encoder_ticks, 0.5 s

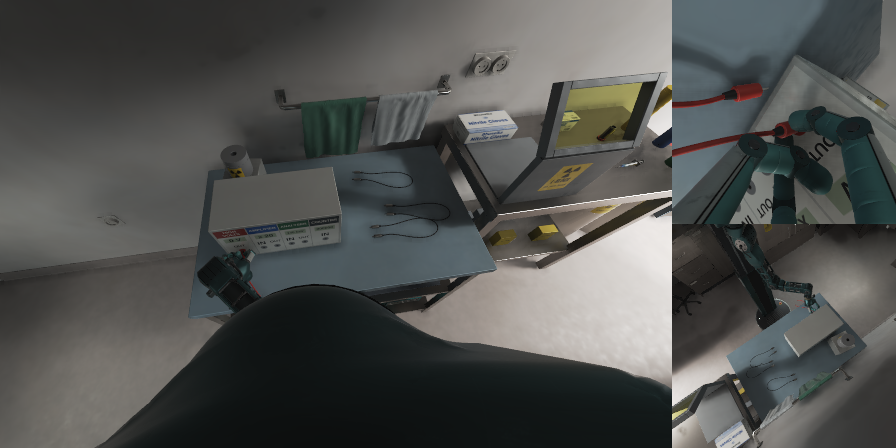R joints -38 11 83 -7 -87 40, 500 218 53, 77 -3 -64, 64 -2 77, 21, tips 0 30 105, 12 7 149, -11 7 149. Torso joints 763. Base. Camera 95 -15 843, 50 -11 -86, -22 -98 0
1619,2176,2993,1971,1062,2499,21,0,30,105,12,7,149,-11,7,149,763,0,0,2048

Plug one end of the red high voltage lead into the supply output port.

1619,2178,2991,1971,1064,2498,30,0,30,106,16,9,151,-16,9,150,763,0,0,2048
